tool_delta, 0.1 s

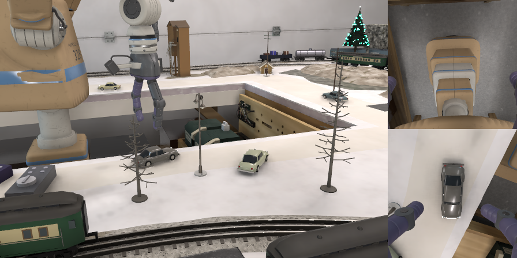R -108 208 731, 0 100 0, -56 0 83, 66, tips 0 -41 146, 0 41 147. L -141 47 1175, 0 100 0, 28 0 -96, 126, tips 0 75 146, 0 -74 147. Camera 315, -1 30 95, 100 2 0

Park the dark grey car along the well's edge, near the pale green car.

R499500505500500500499t500502500i500498500 L500500500500500500500
